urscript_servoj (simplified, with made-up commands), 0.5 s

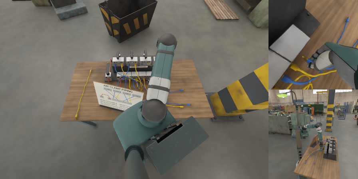R joints 44 68 101 12 80, 397 -278 880, 32 51 -80, -46 -65 -61, 8, tips 15 33 125, 18 58 126, 4 55 125. Torso joints 880. Base. Head -30 63. Camera -5 141 1811, 39 -23 -89, -51 -86 0
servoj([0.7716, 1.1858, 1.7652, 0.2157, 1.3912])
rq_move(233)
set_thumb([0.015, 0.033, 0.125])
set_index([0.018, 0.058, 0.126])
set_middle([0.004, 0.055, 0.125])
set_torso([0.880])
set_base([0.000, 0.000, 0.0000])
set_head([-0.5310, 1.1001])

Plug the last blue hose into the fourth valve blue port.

servoj([0.7674, 1.1830, 1.7819, 0.1573, 1.3865])
rq_move(255)
set_thumb([0.017, 0.059, 0.115])
set_index([0.019, 0.038, 0.118])
set_middle([0.005, 0.049, 0.121])
set_base([0.000, 0.000, 0.0002])
set_head([-0.5287, 1.1001])
